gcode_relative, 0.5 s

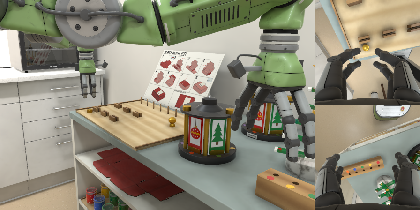R 483 -331 176, 0 0 -100, 0 100 0, 126, tips 18 -74 147, 18 74 147, -18 74 147, -18 -74 147. L 259 517 94, 1 -1 -100, 2 -100 1, 32, tips 19 24 146, 18 -24 146, -18 -24 146, -18 24 146. Base. Camera 135 -702 353, 33 91 -25, 94 -34 1

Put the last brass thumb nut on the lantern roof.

T2 G91 G1 X-12.9 Y5.2 Z-33.1 A0.2 B0.0 C0.2 S32.4
